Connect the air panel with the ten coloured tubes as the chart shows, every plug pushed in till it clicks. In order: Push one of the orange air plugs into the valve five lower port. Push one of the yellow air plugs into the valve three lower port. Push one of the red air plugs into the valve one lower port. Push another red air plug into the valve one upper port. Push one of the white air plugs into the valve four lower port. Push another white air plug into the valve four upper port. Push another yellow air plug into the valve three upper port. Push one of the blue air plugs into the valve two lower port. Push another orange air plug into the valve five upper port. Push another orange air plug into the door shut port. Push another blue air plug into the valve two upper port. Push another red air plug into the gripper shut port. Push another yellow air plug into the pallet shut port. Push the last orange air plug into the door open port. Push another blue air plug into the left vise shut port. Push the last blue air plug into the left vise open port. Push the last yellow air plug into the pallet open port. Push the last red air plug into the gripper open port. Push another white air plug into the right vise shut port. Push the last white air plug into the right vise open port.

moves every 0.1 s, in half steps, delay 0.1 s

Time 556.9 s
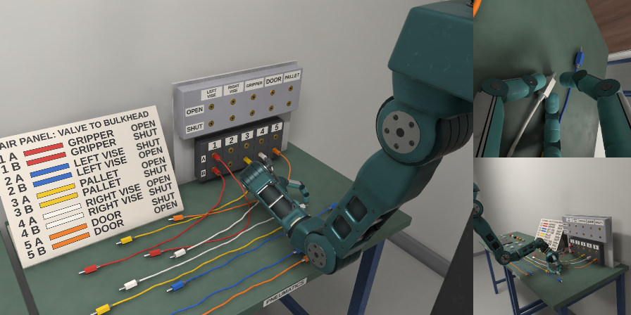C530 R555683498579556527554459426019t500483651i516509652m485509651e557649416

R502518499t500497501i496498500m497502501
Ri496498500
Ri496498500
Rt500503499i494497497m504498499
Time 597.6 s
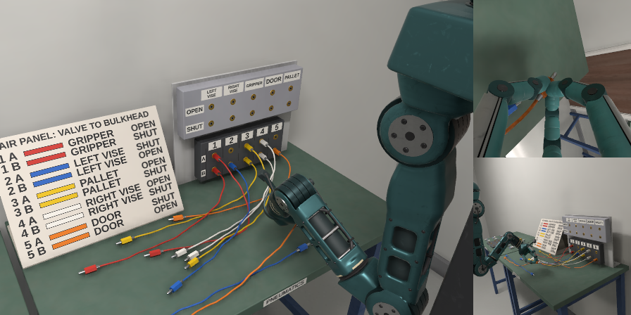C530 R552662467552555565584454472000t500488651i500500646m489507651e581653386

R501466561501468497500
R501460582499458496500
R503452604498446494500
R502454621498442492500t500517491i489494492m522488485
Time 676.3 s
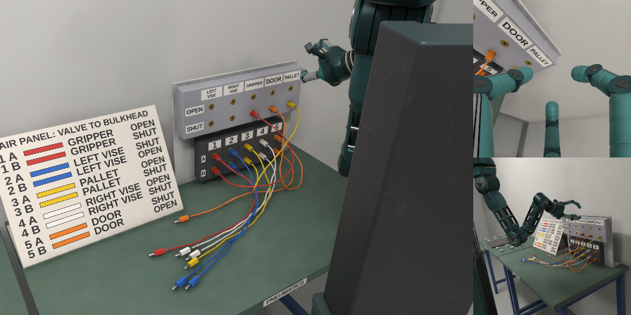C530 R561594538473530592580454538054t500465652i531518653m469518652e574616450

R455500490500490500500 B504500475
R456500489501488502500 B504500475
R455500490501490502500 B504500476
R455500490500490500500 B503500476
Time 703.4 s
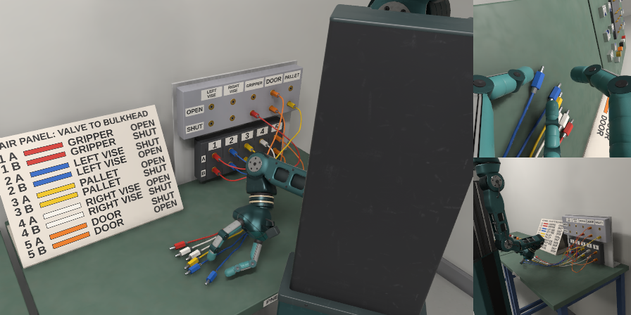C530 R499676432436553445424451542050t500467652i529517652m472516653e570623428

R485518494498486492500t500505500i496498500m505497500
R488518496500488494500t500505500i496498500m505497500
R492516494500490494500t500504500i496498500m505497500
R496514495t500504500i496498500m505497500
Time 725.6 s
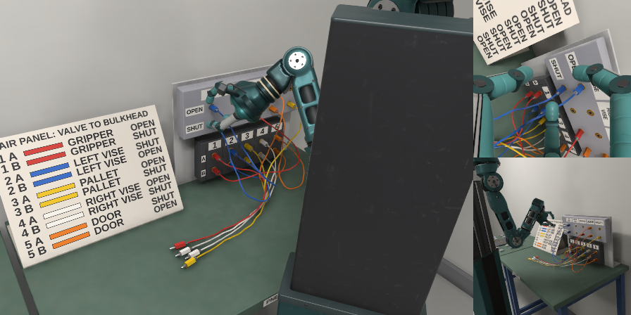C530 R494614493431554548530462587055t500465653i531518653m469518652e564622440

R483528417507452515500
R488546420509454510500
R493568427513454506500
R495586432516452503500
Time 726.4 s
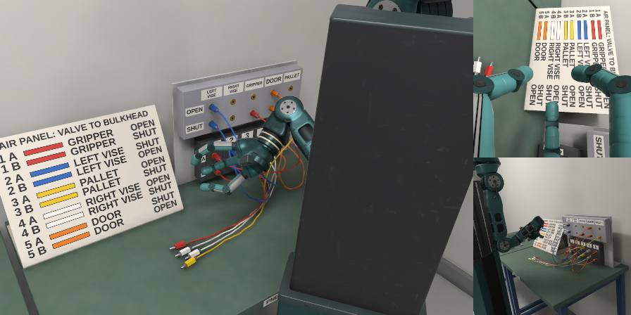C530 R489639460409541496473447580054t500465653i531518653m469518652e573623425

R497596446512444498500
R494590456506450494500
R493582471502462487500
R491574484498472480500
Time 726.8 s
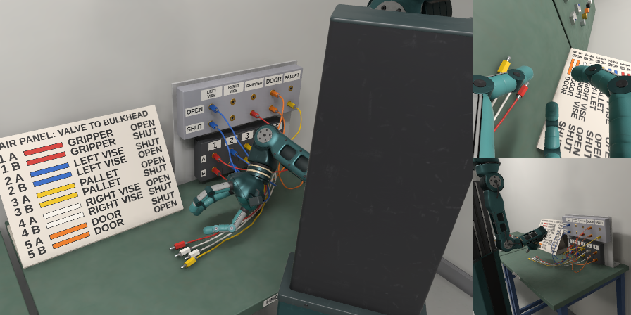C530 R488660448418543463443442558054t500465653i531518653m469518652e569623430

R491564492494478477500
R492554494495482478500
R495532497498490486500
hold
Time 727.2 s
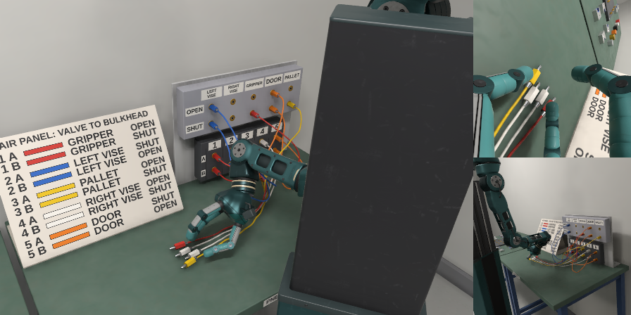C530 R487674445432552448426453549054t500465653i531518653m469518652e560622439

R502500499
hold
hold
hold
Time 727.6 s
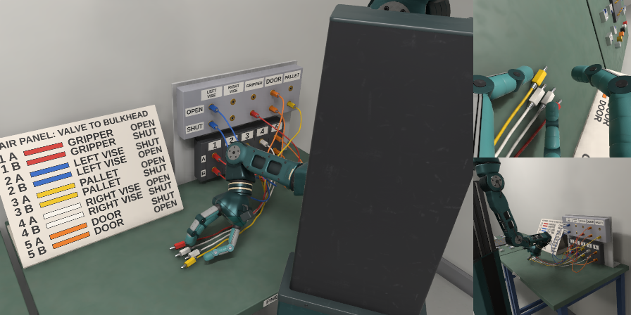C530 R487676444434554447425455548054t500465653i531518653m469518652e558622440

R508516493499500496500t500506500i495497500m504498500
R517532488498500494500
R513536487498500494500t500506500i495497500m504498500
R501532491498500494500t500506500i495497500m503498501
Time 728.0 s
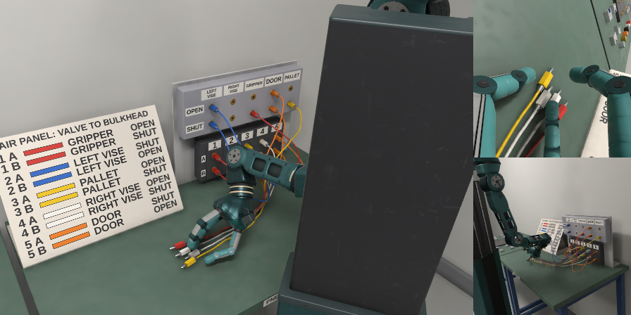C530 R488679443435555447424457548046t500470653i527516653m473516652e559622439

R490530489t500506500i495497500m501500502
R479528482t500506499i495497499m499501503
R474524477t500506500i495497500m497502505
R474518479t500505500i495497500m494504507
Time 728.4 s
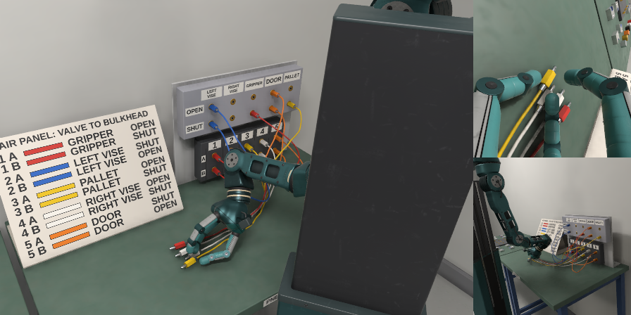C530 R486681443435555447424456548025t500477653i522512653m488507646e556621441

R485516486t500505500i496497500m493504507
R493516492t500505500i495497500m494504507
R498518494t500505500i495497500m494503506
R500522494t500505500i495497500m494503506
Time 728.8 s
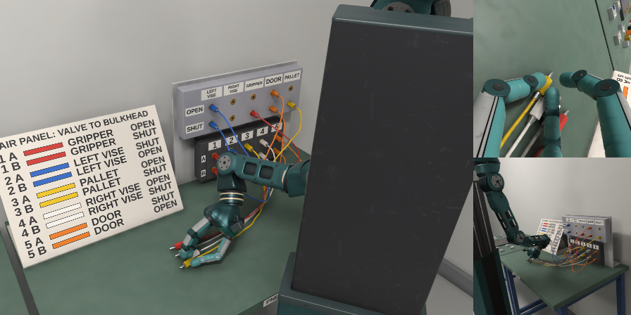C530 R482682441436556447423457548011t500483653i516509653m495503647e554620442

R502524493t500501500i495497500m495503506
R504526492t500506497i494496496m495503503
R504526492t500515491i483490488m505497496
R504526492t500523487i475485480m513492489
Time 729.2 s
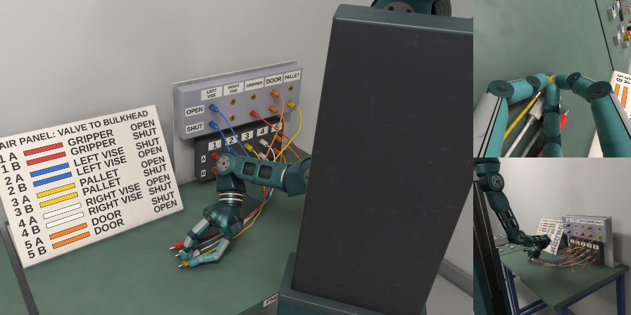C530 R482682442436555447424456548002t500486653i511506653m500500646e553620442

Rt500523486i474485480m514492488
Rt500524485i472484478m516491486
hold
Ri473484478m515491487
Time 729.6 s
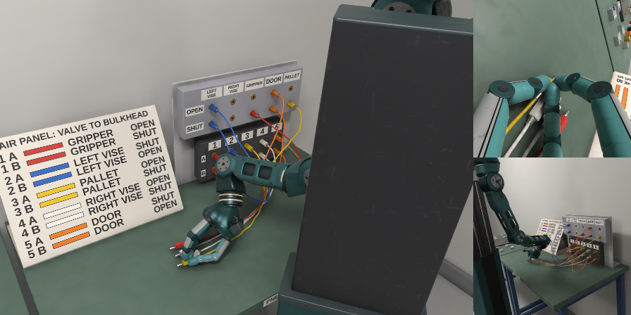C530 R482683441436555447423456547000t500489651i509505651m501499645e553620442

hold
hold
R496502501500500500500
hold
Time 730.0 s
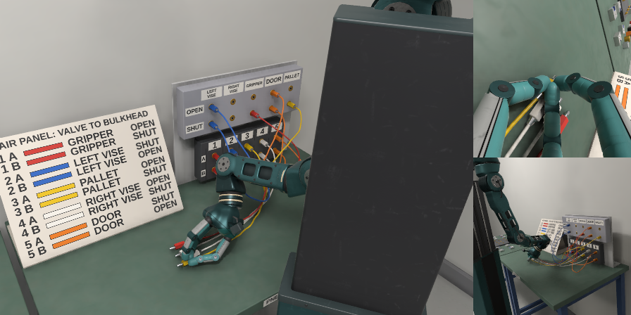C530 R482683441436555447423456547000t500489651i510506651m502499645e553620442

Ri473485479
Rt500522486i474485479m514492486
hold
Rt500518489i479488484m510494491
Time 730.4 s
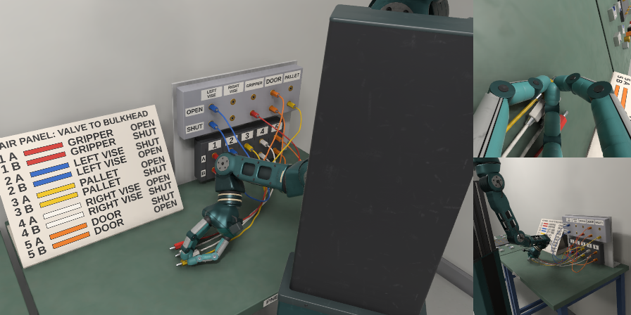C530 R481682441436555447423456547000t500489651i509505651m501499645e554621442

Rt500511494i486492491m503498497
Rt500505497i494497496m496503501
Rt500499500i501500500m490506505
hold
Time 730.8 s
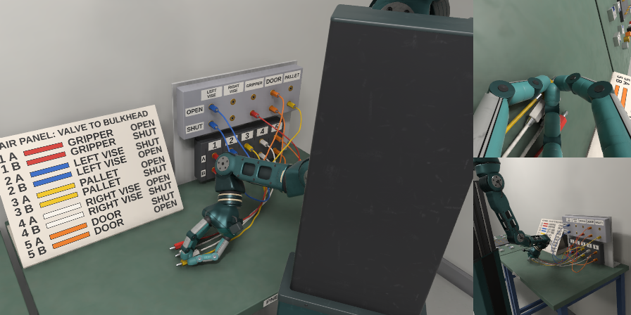C530 R481682441436555447423456547000t500488651i510506651m500500645e553620442

Rt500501500
hold
Rt500508496i491495495m499501501
Rt500517490i480488486m509495493
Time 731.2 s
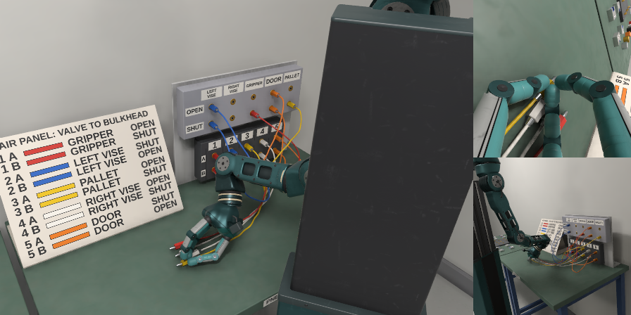C530 R481682441436555447423456547002t500487652i511506651m499501645e553620442

Rt500518489i478487484m512493491
Rt500509494i488493491m503498496
R501504502t500490500i507504500m485508504
R501500502t500476502i522513503m471517506
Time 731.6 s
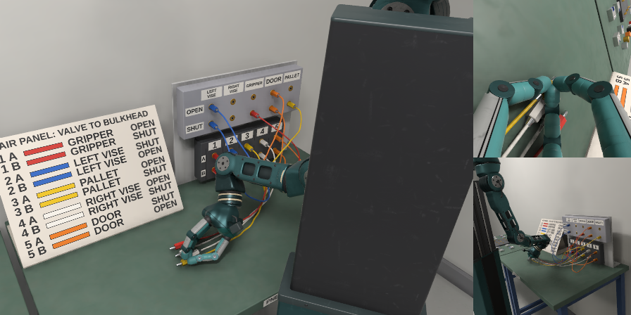C530 R481682441436555447424456547000t500489650i509505650m498501645e553620442

R501496502t500475503i523514504m468519508
R501492502t500484502m469518507
R501488502i507504501m476514504
R508480506497500499500t500498500m494503501
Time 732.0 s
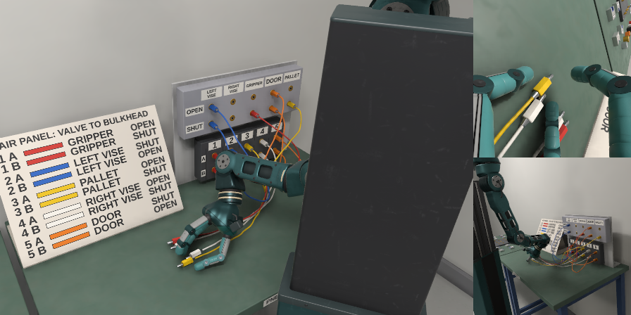C530 R481681441436556447423456547057t500464653i531518653m466519652e554621441

R516480511497500497500m504498500
R522482516497502499500t500501500i499500500m507496500
R522488516498504501500m506497499
R516494510i499499499
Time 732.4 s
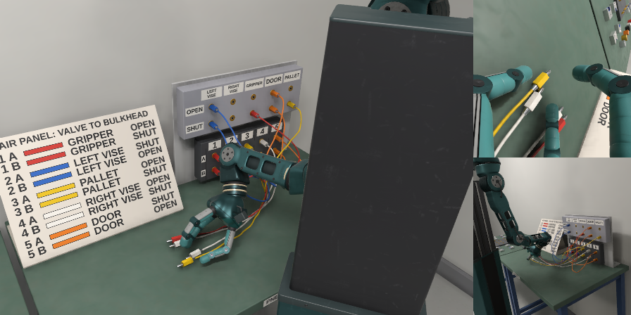C530 R485677444436555447423458548057t500464653i532518653m467519653e556621441

R505498503m502499500
hold
hold
hold
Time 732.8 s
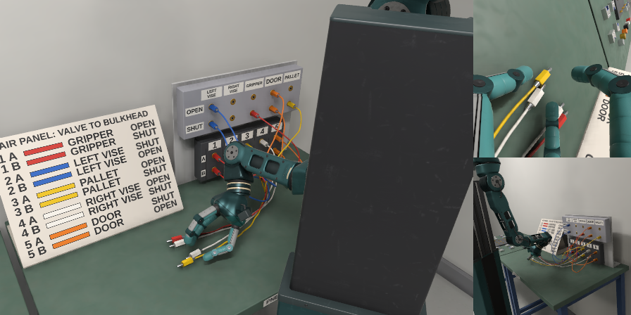C530 R486676445435555447424458549054t500465653i531518652m469518653e557621441

hold
R486502482512496492500
R472506465522492484500
R472516467517494486500
R482522478506498494500
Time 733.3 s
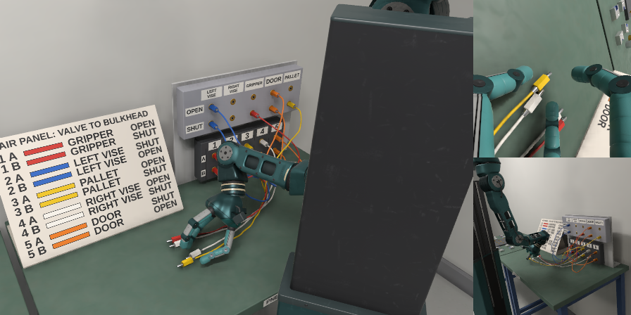C530 R483677441440563450420459544054t500465653i531518652m469518653e556621439

R496518489
R506510492
R517506482
R525502469
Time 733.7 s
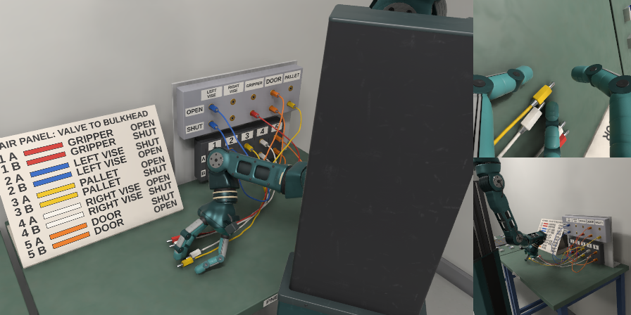C530 R481681438443566451419460542054t500465653i531518652m469518653e554621438

R530500463
R527496466
R517488480
R506480500497500503500
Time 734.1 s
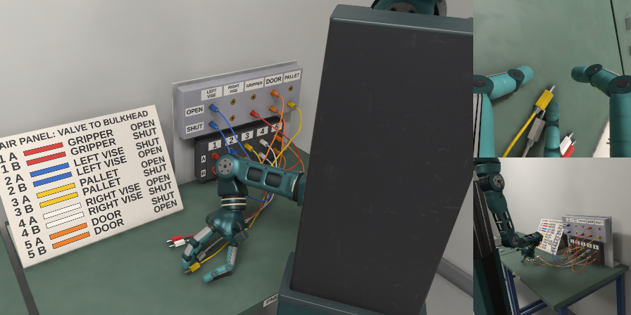C530 R487681431442566451419460542054t500465653i531518652m469518653e561623434

R507478534489500510500
R513482559480502517500
R511490547483502514500
R506496517
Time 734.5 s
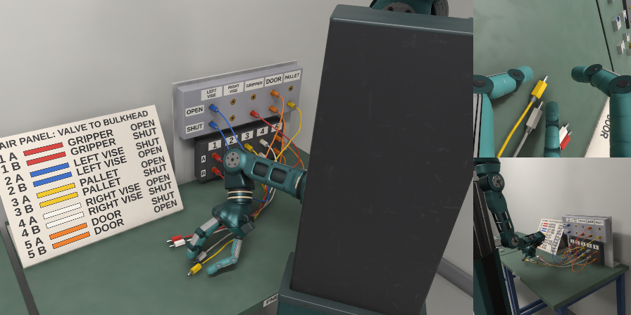C530 R489676436438558447422457545054t500465653i531518652m469518653e562623435

hold
hold
hold
hold
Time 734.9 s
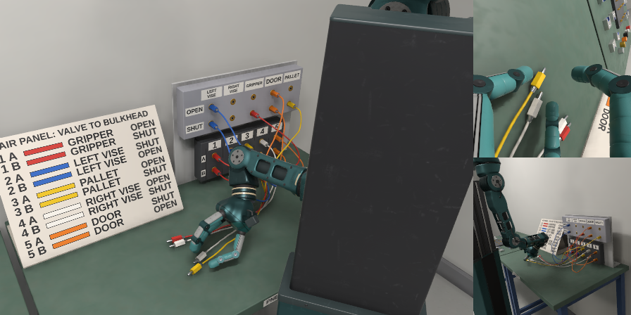C530 R490676438436555446423457547054t500465653i531518652m469518653e562623436

R499502503
R498502501
hold
hold
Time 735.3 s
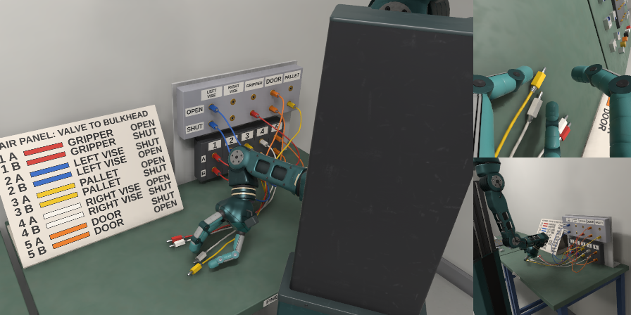C530 R489676439436555446423457547054t500465653i531518652m469518653e561622436

hold
R491494511513496506500
R483490525525492511500
R478492530530490513500
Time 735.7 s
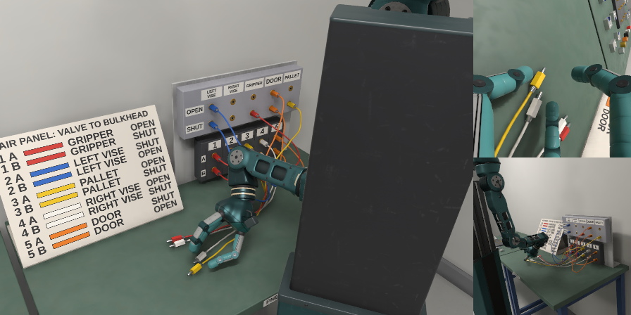C530 R489676439436556447423454545054t500465653i531518652m469518653e561622436

R480500528527490512500
R489512516518494509500
R496522506508498504500
R495522504
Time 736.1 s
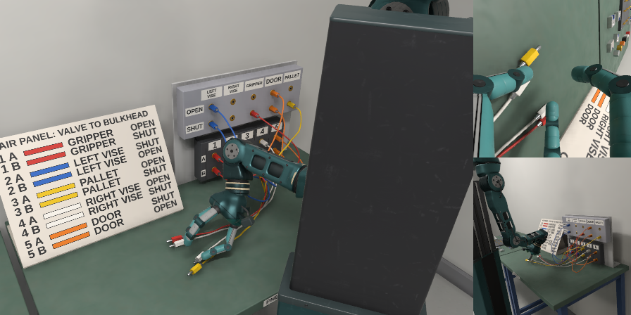C530 R485676445435559453425441530054t500465653i531518652m469518653e560622436

R490516508
R485510511
R482506514
R478502518
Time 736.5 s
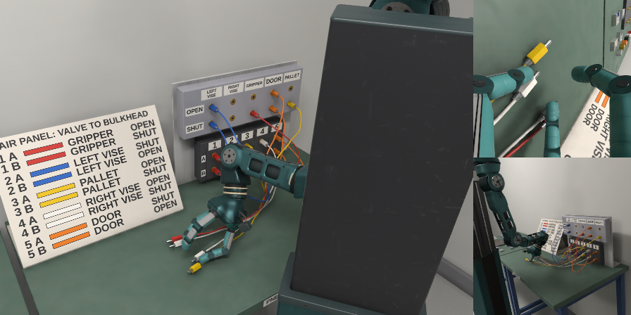C530 R483679446434560454425441530054t500465653i531518652m469518653e558622438

R478498518
R489486510
R503472497497500499500
R525474479487500494500
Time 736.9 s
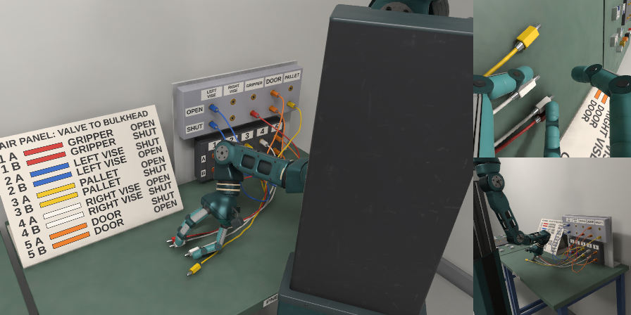C530 R479679449434560454425441530054t500465653i531518652m469518653e554621441

R538486467477502488500
R546500460473504490500
R545508462473506496500
R528506476483504499500
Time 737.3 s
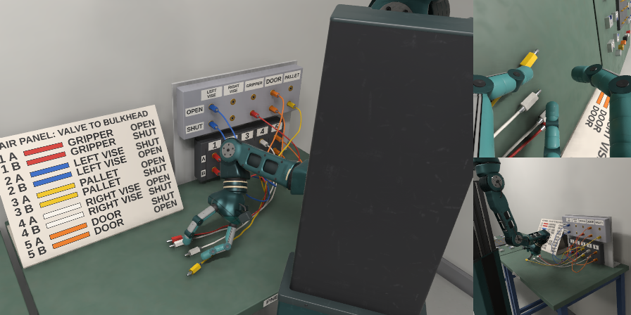C530 R486675443437557447422450538054t500465653i531518652m469518653e558622439

hold
hold
hold
R494510496499498496500t500505500i496498500m505497500
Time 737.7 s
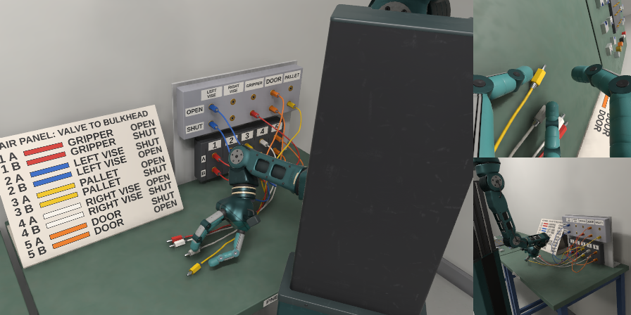C530 R489676440436553444423453543054t500465653i531518652m469518653e561622437

R489518491498496492500
R487520487499494492500t500505500i496498500m505497500
R487516487500494494500t500505500i496498500m505497500
R491516490499496496500t500505500i496498500m505497500
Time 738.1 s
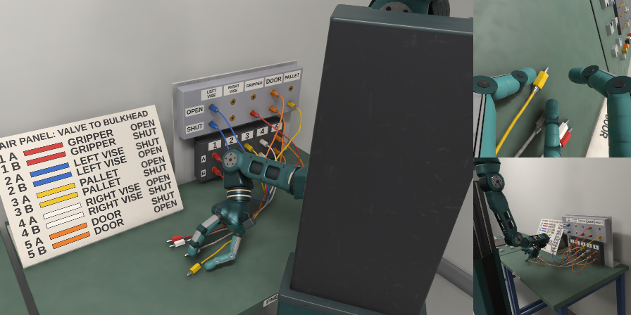C530 R488679438440555442420457542045t500470653i527516652m474515653e557622439

R493518492499498496500t500505500i496498500m504498500
R494518494t500505500i496498500m503498501
R495516497t500505500i496498500m502499501
R497514499t500505500i496498500m502499501
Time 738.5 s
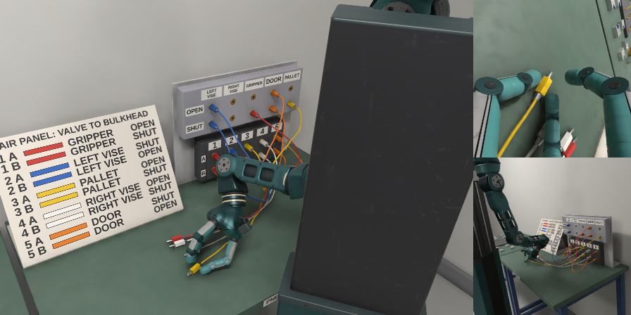C530 R486682436442556441418458540029t500476653i523513652m484509651e555621440

R497514499t500505500i496498500m502499501
R497514499t500505500i496498500m501499502
R498516501t500499500i496498500m497502501
R498518501i496498500
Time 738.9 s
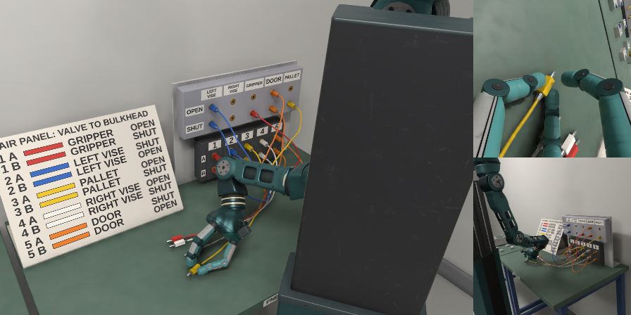C530 R486683436442556441419458540017t500482653i518510652m489506652e554621440

R498522501t500498500i496498500
Ri496498500
Ri496498500
Ri496497500
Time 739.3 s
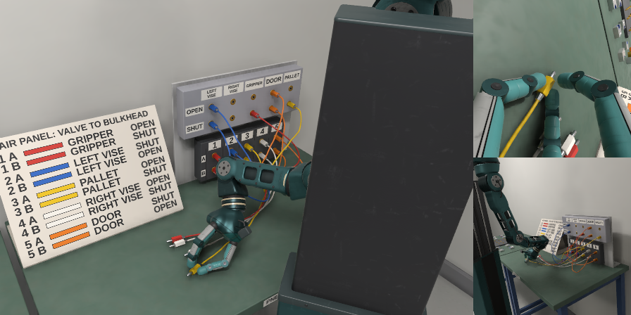C530 R486683436441556441419457540014t500482652i514508652m490506651e554621440

Rt500503499i494497497m503498499
Rt500513494i484490489m515491491
Rt500522488i475486479m525486481
Rt500524486i477487480m527484477
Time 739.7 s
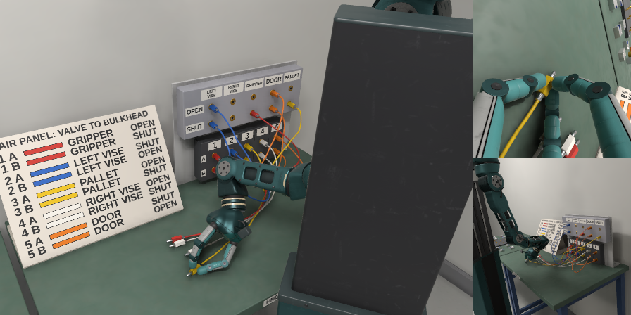C530 R486683436442556441419457540006t500483651i505503649m491505651e554621440

Ri480488483m527485478
R499516503
R508490510501504502500t500522487
R517460520503508510500
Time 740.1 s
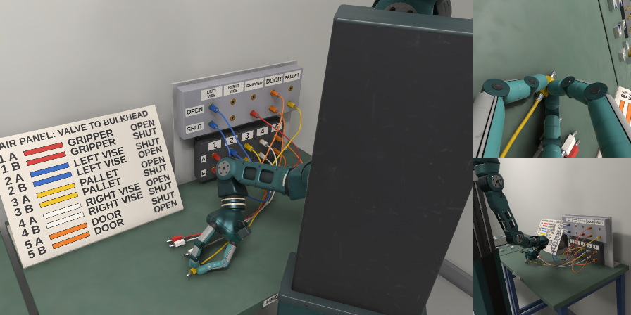C530 R486683436442556441419457540003t500485651i503501647m491505650e554621440

R521432527504518518500t500520489m529483477
R524418534508530518500
R526410546513548513500
R521406558516560505500
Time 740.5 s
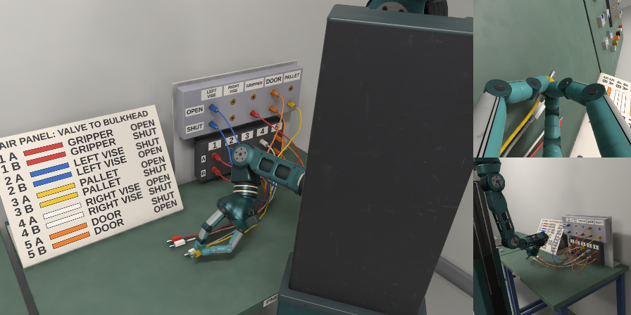C530 R489672442430552452429449548000t500488650i500500645m490506651e565623433

R517404566515564501500
R515404571513564500500
R515406571511564501500
R517406570513562500500
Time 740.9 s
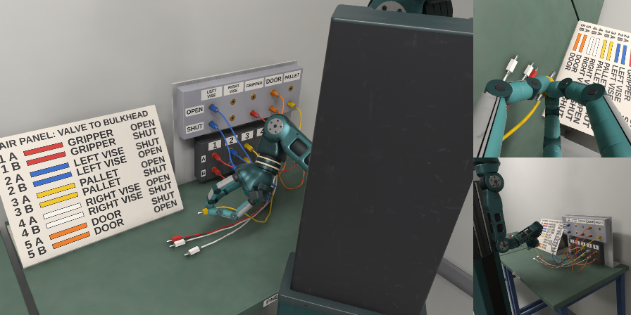C530 R493652456417555492455441567000t500488650i500500645m490506652e575623423

R520406573513560502500
R525408576514560504500
R534418584514558504500
R545432593516552503500
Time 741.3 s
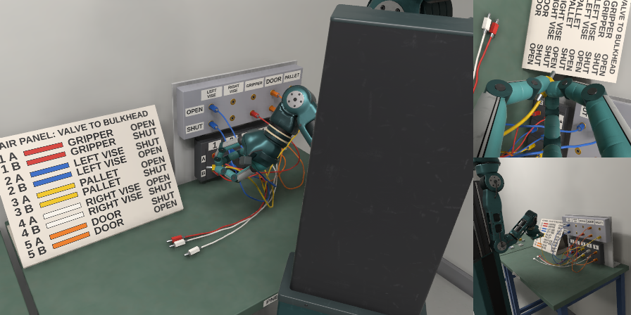C530 R498632473422553533487435574000t500488650i500500645m490506652e576623422

R558450599515542506500
R569466602513536506500
R575476602513534502500
R577478601515532499500
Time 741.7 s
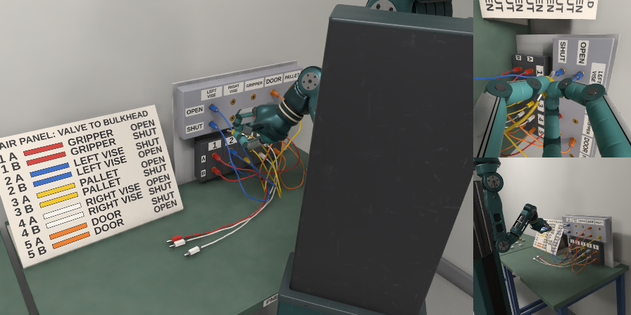C530 R510621493436547561513428568000t500488650i500500645m490506652e573623425

R575480602514532498500
R575482602512530498500
R575482602510528497500
R576480604507528496500
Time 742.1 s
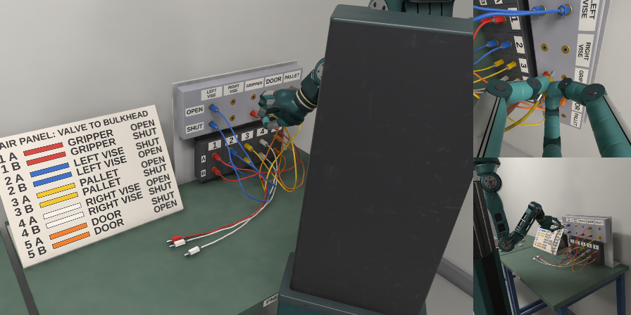C530 R527616515452541578526422557000t500488650i500500645m490506652e570623432

R576480604505528496500
R576480604504528494500
R575480602503528495500
R572482598501526496500
